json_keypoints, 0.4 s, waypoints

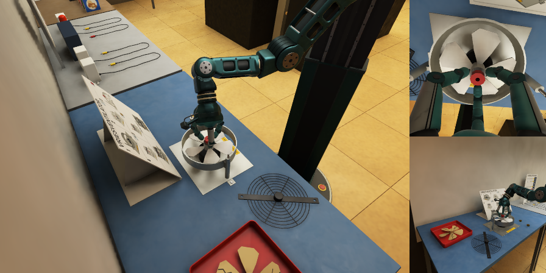R 466 -282 99, 0 -1 -100, -76 -65 0, 37, tips 0 -28 152, 23 13 153, -23 13 153. Base. Camera 958 26 717, -58 -38 -72, -52 86 -4
{"arm": {"points": [465.9, -281.6, 219.5, 487.5, -263.9, 99.3, 444.1, -300.7, 99.6], "thumb": [0.0, -27.6, 152.3], "index": [22.8, 13.2, 152.7], "middle": [-22.8, 13.2, 152.9]}, "base": [0.0, 0.0, 0.000]}

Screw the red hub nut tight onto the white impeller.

{"arm": {"points": [466.5, -282.3, 220.1, 474.3, -264.3, 100.0, 459.1, -300.9, 100.1], "thumb": [0.0, -18.2, 152.1], "index": [15.4, 9.1, 152.4], "middle": [-17.4, 10.0, 152.9]}, "base": [-0.1, 0.0, 0.000]}
